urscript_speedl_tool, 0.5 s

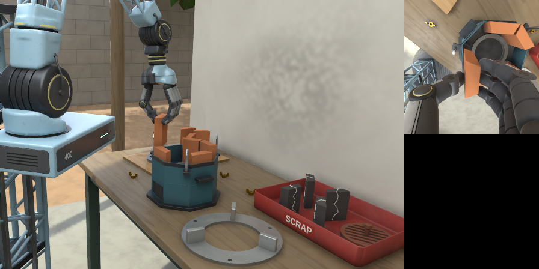R -124 300 1327, 10 99 -5, 97 -10 -23, 20, tips 0 -22 175, 30 21 177, 0 21 178, -30 20 178. Base. Camera 576, 1 26 97, 100 -5 0

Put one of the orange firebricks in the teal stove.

speedl(in_tool([0.005, -0.004, 0.114, 0.16, -0.03, -0.01]), a=5)
rq_move(247)
set_thumb([0.000, 0.000, 0.000])
set_index([0.000, 0.000, 0.000])
set_middle([0.000, 0.000, 0.000])
set_ring([0.000, 0.000, 0.000])
set_base([0.000, 0.000, 0.000])
